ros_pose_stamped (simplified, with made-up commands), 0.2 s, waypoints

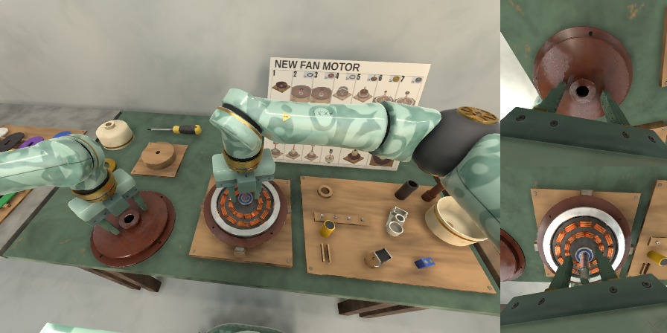R 409 44 99, 1 0 -100, 26 -97 0, 42. L 357 325 34, -1 -1 -100, 86 -50 0, 66. Base. Head 6 50. Camera 163 8 494, 64 6 -77, 10 -100 0
right_pose: {position: {x: 0.4092, y: 0.0443, z: 0.0985}, orientation: {x: 0.991, y: 0.131, z: 0.006, w: 0.001}}
right_gripper: {position: 0.0421}
left_pose: {position: {x: 0.3573, y: 0.3250, z: 0.0337}, orientation: {x: 0.867, y: 0.499, z: -0.005, w: 0.002}}
left_gripper: {position: 0.0662}
base: {forward: 0.0000, left: 0.0000, turn_left: 0.000}
head: {pan: 0.098, tilt: 0.873}

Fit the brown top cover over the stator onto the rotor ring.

right_pose: {position: {x: 0.4094, y: 0.0444, z: 0.1289}, orientation: {x: 0.992, y: 0.128, z: 0.004, w: 0.001}}
right_gripper: {position: 0.0433}
left_pose: {position: {x: 0.3573, y: 0.3253, z: 0.0284}, orientation: {x: 0.867, y: 0.499, z: -0.004, w: 0.002}}
base: {forward: -0.0002, left: 0.0004, turn_left: -0.001}
head: {pan: 0.116, tilt: 0.881}
